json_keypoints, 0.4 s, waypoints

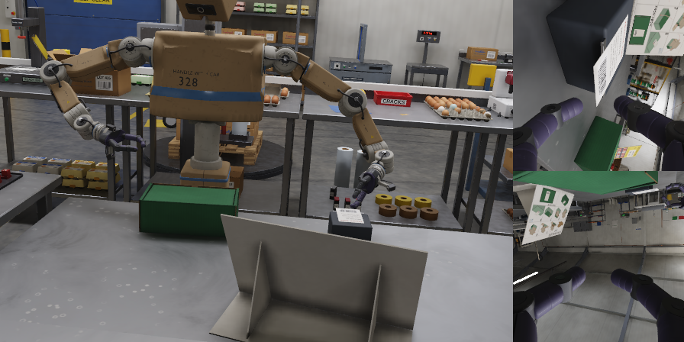R 357 -186 225, 49 87 -11, -86 50 14, 22, tips 0 -20 146, 0 19 146. L 379 528 95, 77 -53 -36, 42 -1 91, 28, tips 0 22 146, 0 -22 146. Base. Camera 2040 211 693, -95 0 -30, -2 100 6
{"right": {"points": [298.7, -289.9, 238.5, 375.3, -196.5, 222.4, 339.1, -175.4, 228.4], "thumb": [0.0, -20.1, 146.4], "index": [0.0, 18.9, 146.2]}, "left": {"points": [286.4, 591.8, 138.1, 388.6, 528.3, 116.1, 368.6, 528.7, 73.0], "thumb": [0.0, 22.3, 146.2], "index": [0.0, -21.9, 146.5]}, "base": [0.0, 0.0, 0.000]}

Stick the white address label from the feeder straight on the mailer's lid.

{"right": {"points": [299.5, -290.1, 238.0, 376.2, -196.7, 222.2, 339.7, -175.5, 228.3], "thumb": [0.0, -20.0, 145.6], "index": [0.0, 19.3, 146.3]}, "left": {"points": [321.7, 567.7, 121.3, 424.1, 504.5, 99.0, 403.8, 504.9, 55.6], "thumb": [0.0, 22.4, 146.2], "index": [0.0, -22.2, 146.8]}, "base": [0.0, -0.1, 0.000]}
